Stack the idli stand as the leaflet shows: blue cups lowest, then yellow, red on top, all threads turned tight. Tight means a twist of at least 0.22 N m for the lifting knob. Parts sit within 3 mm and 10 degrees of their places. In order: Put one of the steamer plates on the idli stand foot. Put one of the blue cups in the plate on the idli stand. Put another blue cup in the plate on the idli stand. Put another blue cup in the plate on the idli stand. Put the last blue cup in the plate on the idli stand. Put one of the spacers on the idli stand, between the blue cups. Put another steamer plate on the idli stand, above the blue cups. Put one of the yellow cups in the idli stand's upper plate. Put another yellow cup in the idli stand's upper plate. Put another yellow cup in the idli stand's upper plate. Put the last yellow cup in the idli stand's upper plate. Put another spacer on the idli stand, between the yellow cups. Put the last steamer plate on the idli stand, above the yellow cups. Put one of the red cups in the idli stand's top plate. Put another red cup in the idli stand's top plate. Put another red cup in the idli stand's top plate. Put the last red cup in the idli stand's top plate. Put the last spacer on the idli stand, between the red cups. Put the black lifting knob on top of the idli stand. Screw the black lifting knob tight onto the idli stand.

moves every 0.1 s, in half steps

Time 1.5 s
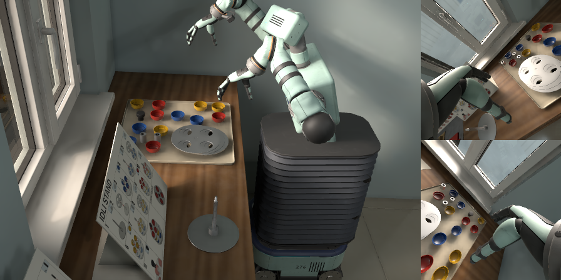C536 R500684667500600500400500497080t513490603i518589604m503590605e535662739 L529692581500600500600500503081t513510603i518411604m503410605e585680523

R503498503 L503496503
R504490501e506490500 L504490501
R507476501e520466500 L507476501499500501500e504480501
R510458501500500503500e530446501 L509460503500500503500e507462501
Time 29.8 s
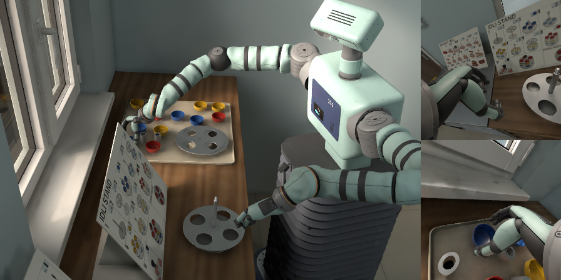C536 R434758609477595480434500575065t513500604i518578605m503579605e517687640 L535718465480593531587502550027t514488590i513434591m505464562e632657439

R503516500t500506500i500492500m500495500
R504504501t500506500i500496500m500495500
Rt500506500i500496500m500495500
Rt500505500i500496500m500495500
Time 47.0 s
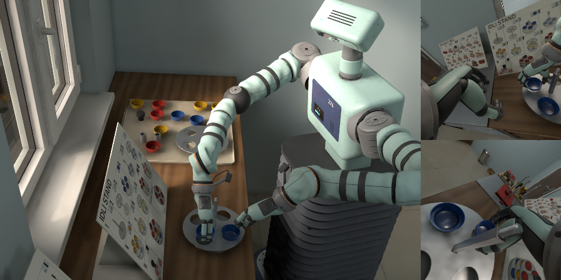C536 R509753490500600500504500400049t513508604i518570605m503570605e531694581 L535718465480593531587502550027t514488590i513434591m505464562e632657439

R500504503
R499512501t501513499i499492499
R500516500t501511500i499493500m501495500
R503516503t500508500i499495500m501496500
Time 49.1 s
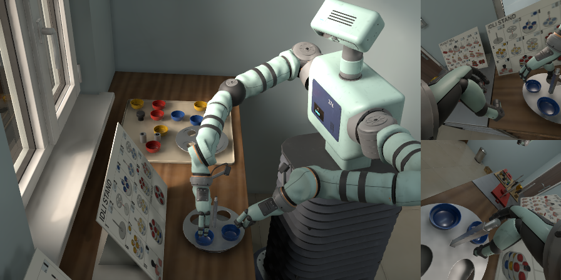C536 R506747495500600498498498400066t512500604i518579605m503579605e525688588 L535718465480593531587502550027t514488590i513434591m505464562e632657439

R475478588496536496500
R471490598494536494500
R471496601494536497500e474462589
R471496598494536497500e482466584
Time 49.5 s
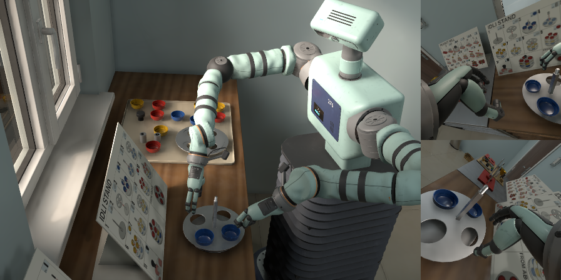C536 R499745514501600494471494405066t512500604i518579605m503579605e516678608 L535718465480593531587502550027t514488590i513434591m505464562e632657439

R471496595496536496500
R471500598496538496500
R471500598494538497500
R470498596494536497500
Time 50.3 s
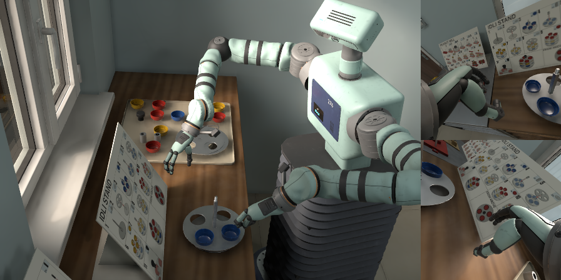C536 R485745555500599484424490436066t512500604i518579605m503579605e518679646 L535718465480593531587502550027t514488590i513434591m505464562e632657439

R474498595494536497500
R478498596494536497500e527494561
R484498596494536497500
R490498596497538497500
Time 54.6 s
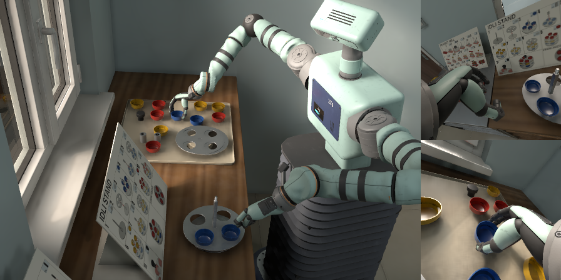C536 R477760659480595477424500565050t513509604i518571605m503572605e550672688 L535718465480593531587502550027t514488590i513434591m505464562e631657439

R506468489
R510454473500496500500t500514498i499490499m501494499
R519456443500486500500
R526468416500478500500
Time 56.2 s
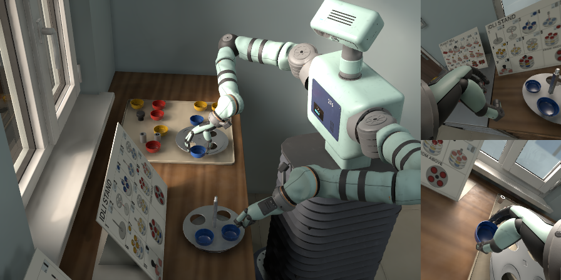C536 R500751585495595470401499513049t513509605i518571605m503571605e527685666 L535718465480593530587502550027t514488590i513434591m505464562e632657439

R532498396499476499500e461528425
R530496398499476501500e464524423
R532496399499476501500t500510499m500496500e470522420
R532496399500476500500t500511499i500494500e475520417
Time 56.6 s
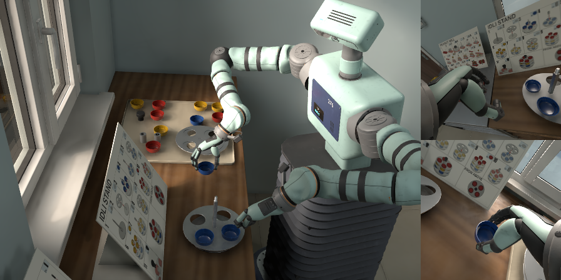C536 R509751559502595470400500493049t513509604i518571605m503571605e520690648 L535718465480593531586502550027t514488590i513434591m505464562e631657439

R530494398500476500500e479516415
R532496399499476499500e485514415
R530496401497476500500e491512415
R529496399497478500500e496510412
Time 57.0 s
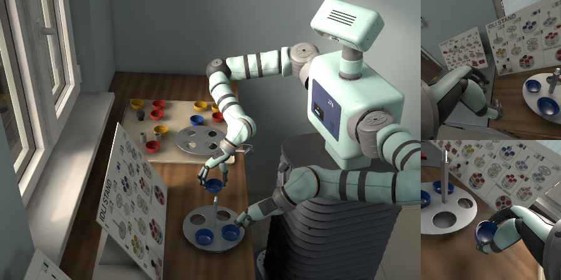C536 R516751536508595471403500475049t513509604i518571605m503572605e517693629 L535718465480593531586502550027t514488590i513434591m505464562e632657439

R530498401497480500500e502510412
R530500404499482501500
R525506423499482501500
R515512448497484500500
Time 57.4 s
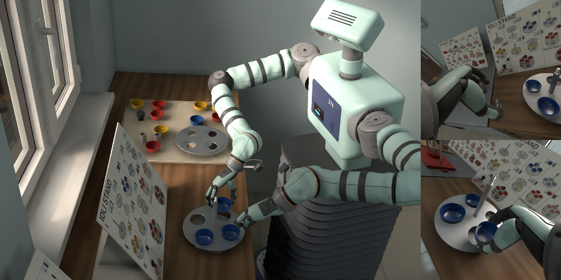C536 R522752517512595472408500461049t512509604i518571605m503572605e518695611 L535718465480593531586502550027t514488590i513434591m505464562e632657439

R507508476497490500500
hold
R500496503
hold
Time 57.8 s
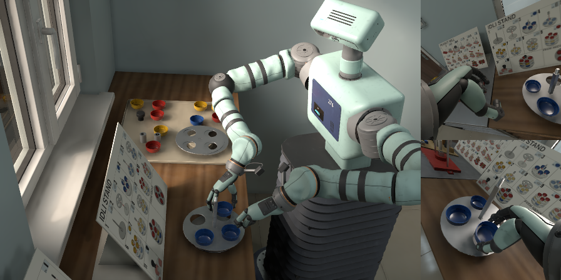C536 R523753515513595472409500459049t512509604i518571605m503572605e519697608 L535718465480593531587502550027t514488590i513434591m505464562e631657439

hold
Rt501510499
hold
R501498504
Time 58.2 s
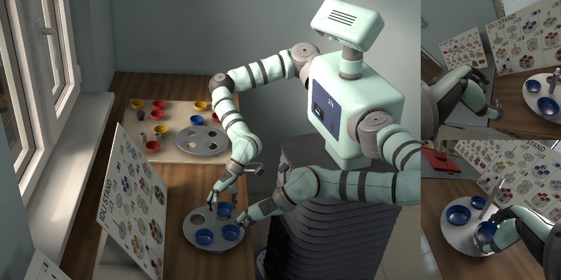C536 R522753515513595472409500459049t513509604i518571605m503572605e519697608 L535718465480593531586502550027t514488590i513434591m505464562e632657439

R500498506
hold
hold
hold
R503506500504500501500
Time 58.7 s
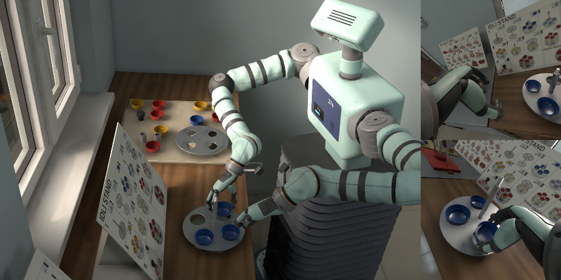C536 R522753515513595472409500459049t513509604i518571605m503572605e519697609 L535718465480593531587502550027t514488590i513434591m505464562e632657439

R501514499509500503500
R501516499
R501514501t500507500i499496500m500497500
R500508503t500502500i500499500m500499500
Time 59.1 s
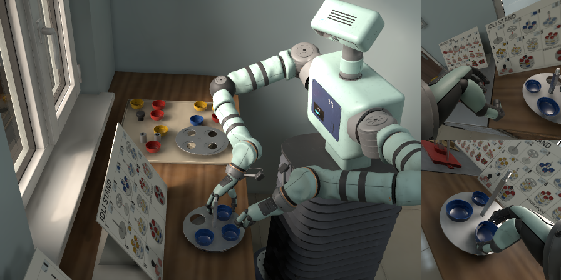C536 R522757515511596475409500459049t513509604i518571605m503572605e520698606 L535718465480593531586502550027t514488590i513434591m505464562e632657439

R501502501t500499500i500501500m500501500
Rt500499500i500501500
Rt500498500i500502500m500502500
Rt500498500i500503500m500503500
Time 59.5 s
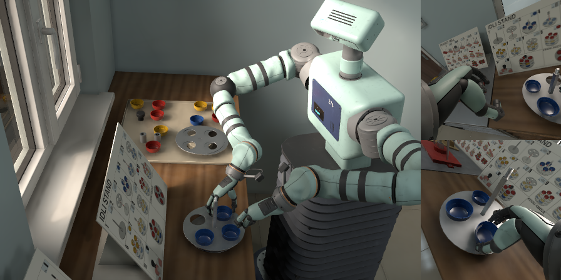C536 R522758515511596475409500459052t513507604i518572605m503572605e520699606 L535718465480593531587502550027t514488590i513434591m505464562e632657439

R500496503t500493500i500506500m500507500
R501482504t500495500i500504500m500507500
R501466507500502500500t500497500i500501500e493476501
R499462524501508501500t500497500i499502500e489472511
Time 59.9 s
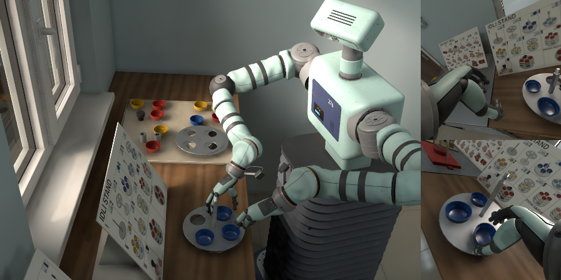C536 R522754515511596475409500460063t513502605i518577606m503579605e519696607 L535718465480593531587502550027t514488590i513434591m505464562e631657439

R495468545503514500500m501500500e488476527
R489478574504518499500
R485486595506518500500m500499500
R485494606507520499500
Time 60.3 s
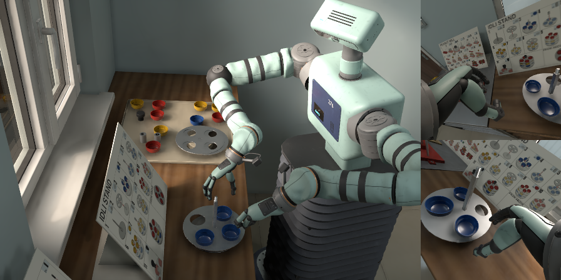C536 R520750530508597476404501471066t513500605i517578606m504579605e517692617 L535718465480593531587502550027t514488590i513434591m505464562e632657439

R484498608507524499500e496482575
R484498608507524499500
R485498606508524497500
R484500608508526497500
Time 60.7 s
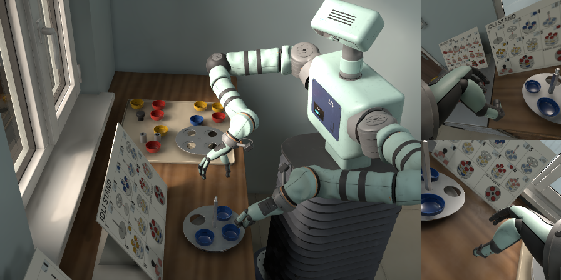C536 R515750553505598480401503488066t513500605i517579606m503579605e516689635 L535718465480593531587502550027t514488590i513434591m505464562e632657439

R484498608508526500500
R484498608508524500500e518474573
R484500608507524499500
R484498608507526499500
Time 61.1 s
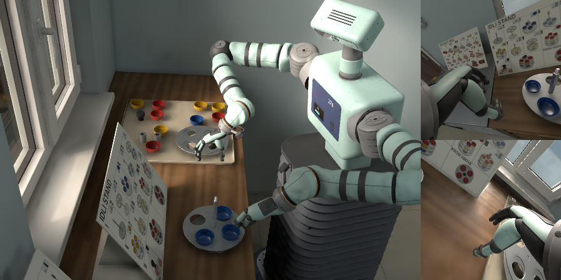C536 R511750576502599483400504507066t513500605i517579606m503579605e520684652 L535718465480593531587502550027t514488590i513434591m505464562e632657439

R484498608510526498500
R484498608508526497500
R485498606507524499500
R484498605508524500500
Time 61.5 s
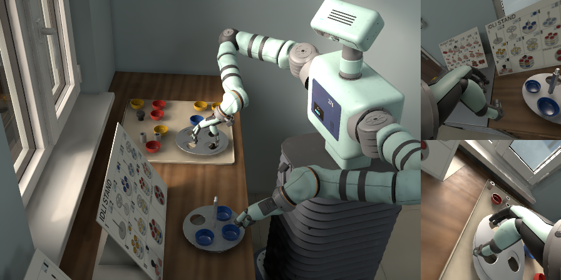C536 R507750599501599488404504526066t513500605i517579606m503579605e529679668 L535718465480593531587502550027t514488590i513434591m505464562e632657439

R484498605508524500500e543468551
R484498605507524499500
R484498605507526499500
R484498605507526499500
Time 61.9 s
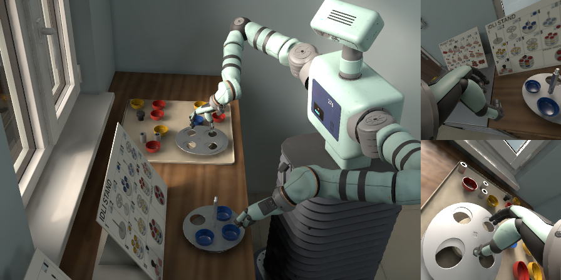C536 R502750622500600493410503544066t513500605i517579606m503579605e539672680 L535718465480593531587502550027t514488590i513434591m505464562e632657439

R484498605507524499500
R485500603507520499500
R484502599506518500500
R488508581506518500500
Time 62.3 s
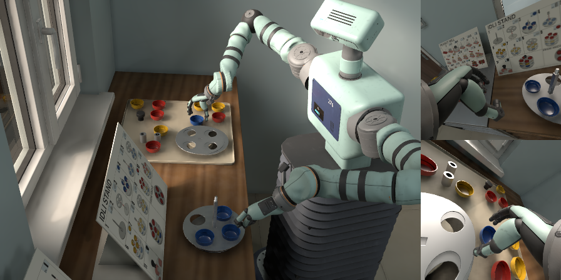C536 R498751645500600497418502558066t513500605i517579606m503579605e550667687 L535718465480593531587502550027t514488590i513434591m505464562e631657439

R493514555506518500500
R496510527
hold
hold
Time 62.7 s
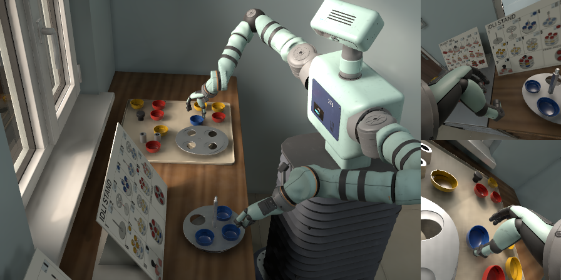C536 R497753652500600500423500564066t513500605i517579606m503579605e551667688 L535718465480593531587502550027t514488590i513434591m505464562e631657439

hold
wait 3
R501498499
hold
hold
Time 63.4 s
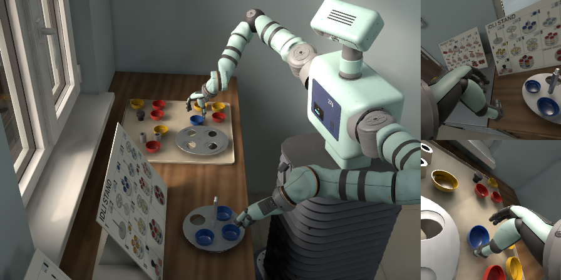C536 R497753652500600500423500564066t513500605i517579606m503579605e551667688 L535718465480593531587502550027t514488590i513434591m505464562e631657439

hold
R503514500501502501500
R506532500
R504534501
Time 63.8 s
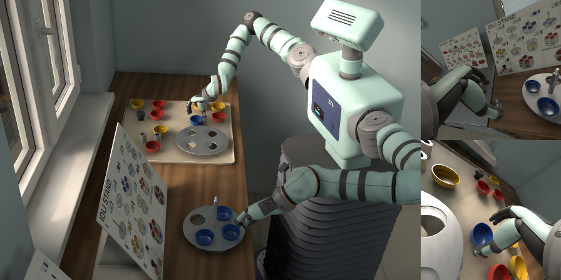C536 R497757652500600501424500565066t513500605i517579606m503579605e549669687 L535718465480593531587502550027t514488590i513434591m505464562e631657439

R501528501t500503500i500498500m500497500
R501516501t500505500i500493500m500495500
R501504499i500491500
Rt500505500i500496500m500495500
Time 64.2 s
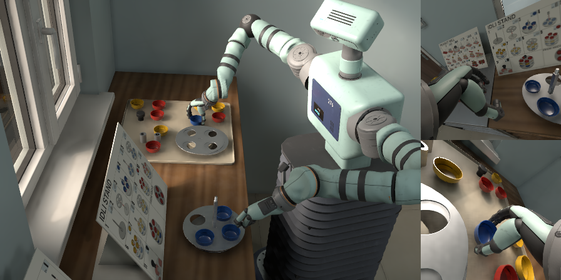C536 R497761652500600500424500565056t513504605i517572606m503575605e547672686 L535718465480593531587502550027t514488590i513434591m505464562e631657439

Rt500505500i500496500m500495500
Rt500505500m500495500
Rt500502500i500499500m500499500
R501494501t500507500i500496500m500499500
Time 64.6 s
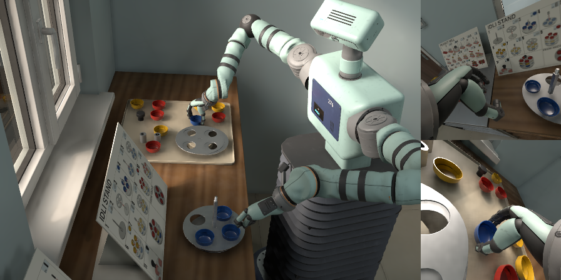C536 R497761652500600501424499565051t513507605i517571606m503571605e547672686 L535718465480593531587502550027t514488590i513434591m505464562e631657439

R501486499t500512499i500492499m500497499
R503468489500496500500t501514499i500491499
R504454470500492500500t501514499i500490499m500494499e499478496 Le499502499
R504456439500484500500i500490499
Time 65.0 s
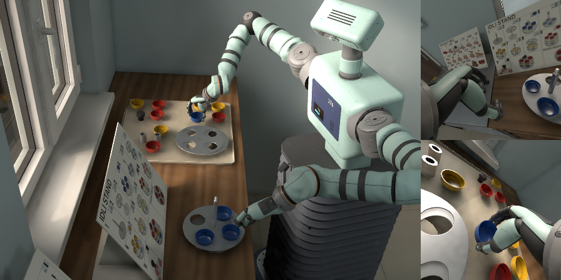C536 R497754647499600500421499561048t513508605i518569605m503570605e548669686 L535718465480593530586502550027t514488590i513434591m505464562e632657439

R502468409500476500500i500491499
R503482394500472500500t501512499
R505492390500472500500t500511499i499493500m500496500
R503496388500472500500
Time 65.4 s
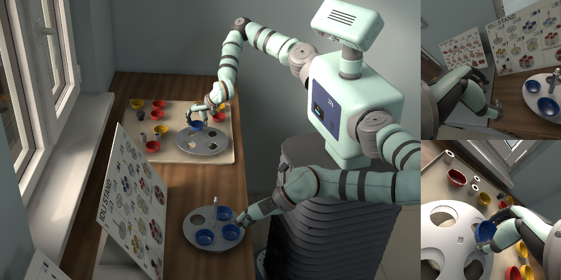C536 R498751624500600501410499544049t513508605i518569605m503570605e539673679 L535718465480593530586502550027t514488590i513434591m505464562e631657439

R505496390499470499500t500510500i499494500e443524441
R505496390499470499500t500509499e444520434
R505496390500472500500t500510499
R503496391499472501500t501512499i500492499
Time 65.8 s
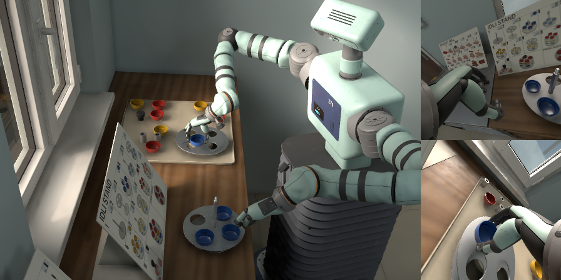C536 R499751599500600501403500523049t513508604i517569606m503570605e527678665 L535718465480593530586502550027t514488590i513434591m505464562e631657439

R505496392497470500500
R505496392497470500500m501496499
R503496391499472501500t500510499i500494499
R503496391500472500500t500509500e472514417
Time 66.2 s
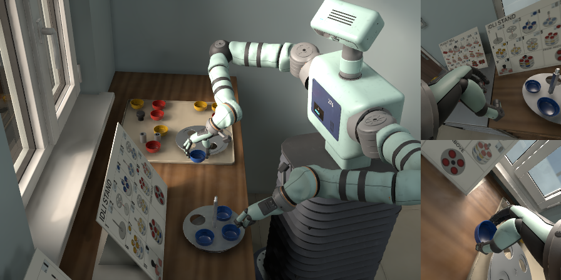C536 R500751575500600501400500501049t513508604i518569605m503570605e519683648 L535718465480593530586502550027t514488590i513434591m505464562e632657439

R503496391499470499500t500508500i500495500m500497500e478510417
R505496392497470500500
R505496392497472500500t500510499
R503494391497472500500t500512499i499493499m500496499
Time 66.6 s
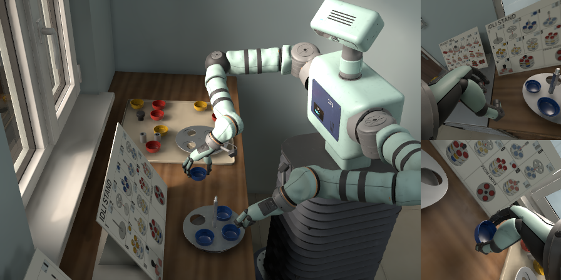C536 R501751550500600501402501479049t513508605i518569605m503570605e515686629 L535718465480593531586502550027t514488590i513434591m505464562e632657439

R502494392499470501500t500513499i499492499
R503496394499470501500t500512499
R502496392497472500500t500511500i500493500
R502498392497476500500t501510500i500494500e516508415
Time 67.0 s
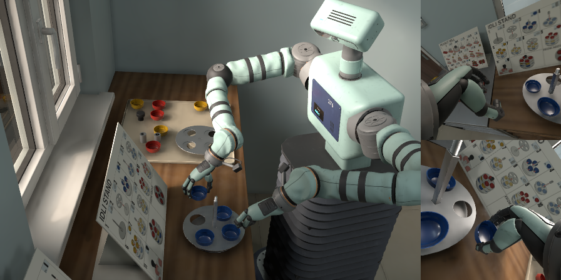C536 R502751526501600502409501458049t513508605i518569605m503570605e517689611 L535718465480593531586502550027t514488590i513434591m505464562e632657439

R502500398496478501500t501509500m501497500e520508416
R502506418496478501500t501511499m501496500
R501514445499480501500t500514498i499491499
R498508473499488501500t500515498m500495499 L501496504
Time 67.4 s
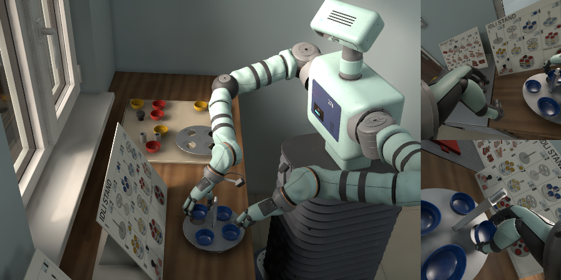C536 R503753510500600502416501446048t513508605i518569605m504570605e522691596 L535718465480593531586502550027t514488590i513434591m505464562e632657439

R499500496
Rt501512499i500492499
R500498503497500500500t501510499i500494499m500497499
R500498503t500508500i500495500m500497500
